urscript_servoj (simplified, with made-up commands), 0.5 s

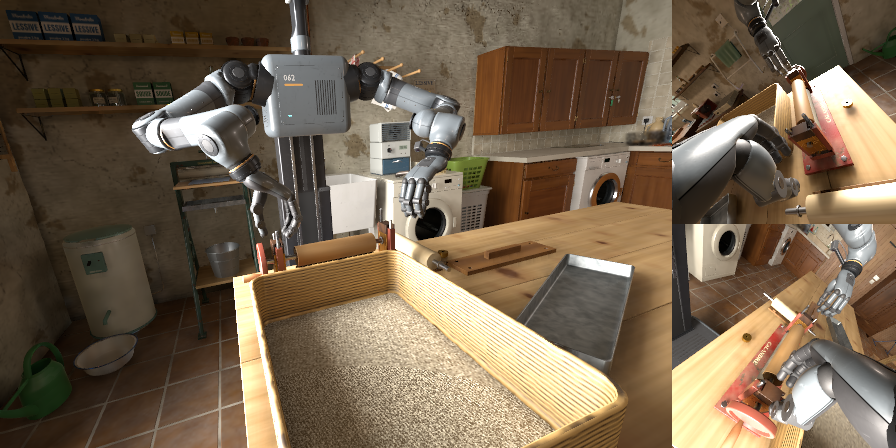R joints 24 58 -33 108 86 -74 -54, 489 -213 972, -1 -11 -99, -2 99 -11, 31, tips 16 23 124, 26 70 124, 6 71 125, -15 71 121. L joints 29 63 -47 114 78 -49 -26, 504 145 970, 1 -1 -100, -34 94 -2, 33, tips 17 -22 124, 26 -72 125, 6 -72 125, -15 -72 121. Torso joints 797. Base. Camera 1149 -296 1163, -91 31 -28, 34 94 -6
right: servoj([0.4137, 1.0127, -0.5775, 1.8904, 1.5020, -1.2915, -0.9418])
right: rq_move(173)
right: set_thumb([0.016, 0.023, 0.124])
right: set_index([0.026, 0.070, 0.124])
right: set_middle([0.006, 0.071, 0.125])
right: set_ring([-0.015, 0.071, 0.121])
left: servoj([0.5046, 1.0909, -0.8224, 1.9965, 1.3684, -0.8636, -0.4565])
left: rq_move(167)
left: set_thumb([0.017, -0.022, 0.124])
left: set_index([0.026, -0.072, 0.125])
left: set_middle([0.006, -0.072, 0.125])
left: set_ring([-0.015, -0.072, 0.121])
set_torso([0.797])
set_base([0.000, 0.000, 0.0000])

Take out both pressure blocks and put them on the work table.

right: servoj([0.4124, 1.0138, -0.5772, 1.8952, 1.5006, -1.2907, -0.9384])
right: set_thumb([0.017, 0.023, 0.123])
right: set_index([0.026, 0.071, 0.124])
left: servoj([0.6525, 0.9031, -0.9067, 1.9075, 1.4778, -1.0198, -0.7081])
left: rq_move(166)
left: set_middle([0.006, -0.072, 0.124])
set_base([0.000, 0.000, 0.0003])
